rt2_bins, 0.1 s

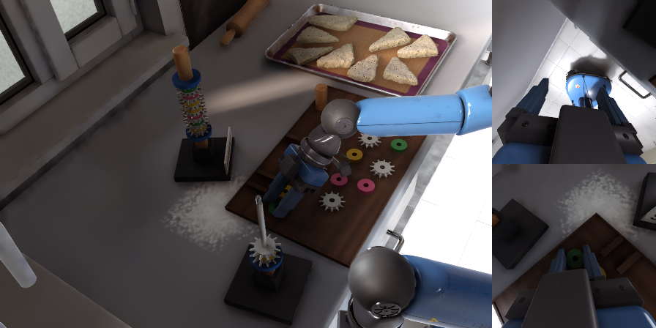R 659 -67 31, 56 36 -74, 53 -85 0, 35. L 488 257 82, 0 0 -100, 0 -100 0, 94. Base. Camera 550 561 818, 17 -67 -72, -98 -14 -10

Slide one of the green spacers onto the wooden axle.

0 128 131 141 128 128 128 253 128 128 128 128 128 128 0 128 128 128
